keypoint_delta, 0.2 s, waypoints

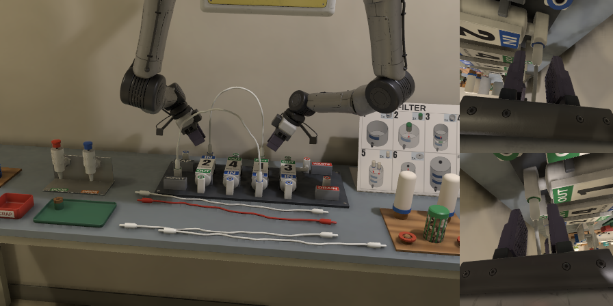R 161 575 1487, -51 86 9, -16 0 -99, 28. L -93 573 1512, 52 85 0, 1 0 100, 28. Base. Camera 678, 1 38 92, 100 -2 0

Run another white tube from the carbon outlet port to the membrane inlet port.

R509475473523513494524512494 L483459480474515498473515498 B500500500
